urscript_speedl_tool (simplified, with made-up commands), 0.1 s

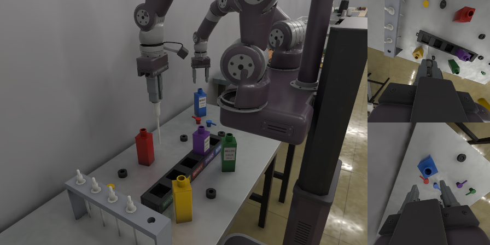R 78 467 1381, 0 100 -1, 99 0 13, 56. L -92 296 739, 0 100 -1, 40 1 92, 14. Base. Camera 688, -1 46 89, 100 3 0

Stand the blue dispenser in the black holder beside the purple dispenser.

right: speedl(in_tool([0.065, 0.014, 0.076, 0.00, 0.00, 0.06]), a=5)
right: rq_move(103)
left: speedl(in_tool([-0.005, 0.232, 0.011, 0.00, 0.00, 0.00]), a=5)
left: rq_move(255)
set_base([0.000, 0.000, 0.00])
